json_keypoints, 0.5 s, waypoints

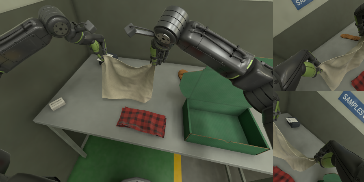R 543 39 306, 8 5 -100, 99 11 9, 0, tips 13 45 123, 22 49 125, 3 48 126, -12 47 121, -27 49 109. L 543 262 300, 8 -18 -98, -98 15 -11, 0, tips 12 -39 125, 21 -47 125, 8 -50 125, -10 -43 56, -22 -42 51. Base. Head 12 47. Camera 102 19 596, 67 14 -73, 21 -98 0
{"right": {"points": [532.7, 32.9, 425.4, 532.9, 37.5, 305.0, 552.7, 39.7, 306.8], "thumb": [13.1, 44.7, 123.4], "index": [22.2, 49.2, 125.3], "middle": [3.0, 48.2, 126.4], "ring": [-12.0, 47.3, 121.5], "little": [-27.3, 49.1, 109.3]}, "left": {"points": [533.5, 282.9, 417.3, 533.5, 263.3, 298.5, 553.2, 260.2, 300.7], "thumb": [12.0, -39.1, 124.9], "index": [20.7, -47.0, 124.5], "middle": [8.1, -50.1, 125.3], "ring": [-9.8, -42.5, 55.9], "little": [-22.0, -41.6, 50.9]}, "base": [0.0, 0.0, 0.000], "head": [0.209, 0.816]}

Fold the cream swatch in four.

{"right": {"points": [533.3, 34.2, 418.7, 532.9, 40.7, 298.5, 553.1, 42.9, 300.3], "thumb": [18.4, 70.6, 110.5], "index": [18.8, 31.8, 117.5], "middle": [4.8, 39.0, 121.2], "ring": [-12.0, 47.2, 121.5], "little": [-28.0, 49.4, 109.3]}, "left": {"points": [536.9, 278.5, 428.7, 535.3, 269.9, 308.6, 554.8, 265.7, 310.3], "thumb": [17.0, -64.3, 114.4], "index": [19.5, -36.3, 120.1], "middle": [5.0, -39.6, 120.0], "ring": [-9.9, -42.4, 55.9], "little": [-21.6, -41.5, 51.4]}, "base": [0.0, -0.1, 0.000]}
